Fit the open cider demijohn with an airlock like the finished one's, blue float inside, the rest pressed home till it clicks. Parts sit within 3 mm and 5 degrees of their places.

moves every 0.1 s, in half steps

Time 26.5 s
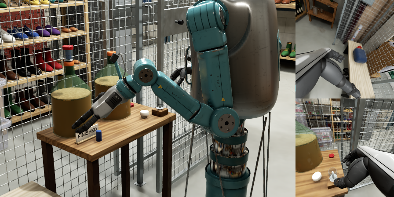C519 R533636710440578481469500595057t515511624i521583626m504582625e638578680 L458603521436553556539459583096t515512623i521394624m504394625e558609525

R516522502500502500500
hold
hold
hold
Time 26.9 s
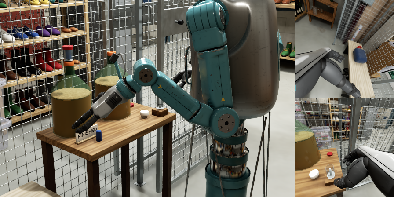C519 R536640710440577481470500596057t515511624i521583626m504582625e639578678 L458603521436553556539460583096t515512623i521394624m504394625e558609525

R486508504
R474518505
R458530509
R450538511500502498500e452540517
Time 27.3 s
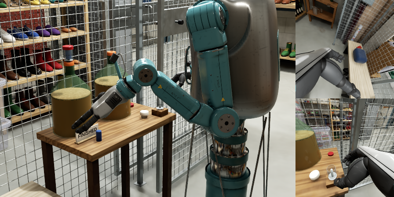C519 R531643711440577481470500596057t515511624i521583626m504582625e634583679 L458603521436553556539460583096t515512623i521394624m504394625e558609525

R452540507
R460538501
R468536495
R472536495
